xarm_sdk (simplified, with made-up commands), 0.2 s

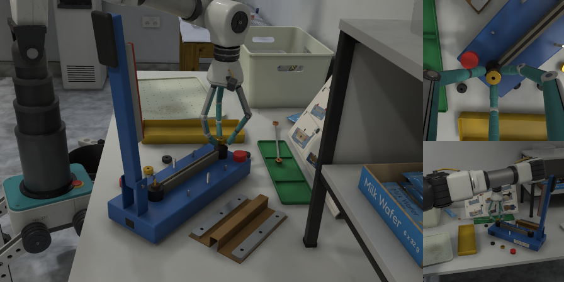R 333 -631 800, 0 0 -100, -62 78 0, 28, tips 0 -21 199, 18 10 200, -17 11 199. Base. Camera -184 -1440 1282, 46 76 -45, 87 -50 4
arm.set_servo_cartesian([333.0, -631.1, 800.0, 179.9, -0.2, -141.3])
arm.set_gripper_position(135)
arm.move_thumb(0.0, -20.9, 198.8)
arm.move_index(17.9, 9.7, 199.7)
arm.move_middle(-16.6, 10.5, 199.5)
base.move(0.0, 0.0, 0.0)

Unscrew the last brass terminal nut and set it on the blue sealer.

arm.set_servo_cartesian([332.2, -630.9, 799.4, 180.3, -0.2, -178.8])
arm.set_gripper_position(146)
arm.move_thumb(0.0, -21.2, 198.8)
arm.move_index(18.4, 9.8, 199.7)
arm.move_middle(-18.1, 11.2, 199.4)
base.move(0.0, -0.1, 0.0)
